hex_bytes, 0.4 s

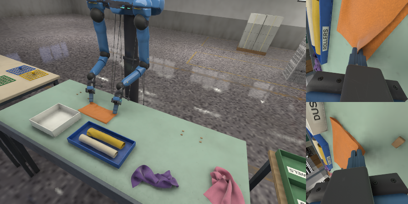R -487 797 1074, 12 69 -71, -11 72 69, 2. L -251 799 938, -12 70 -71, 12 72 69, 2. Base. Camera 824, 5 58 81, 100 -8 0

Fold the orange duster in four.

7F1826811800800800D237FA82C806800800800D1E800800800
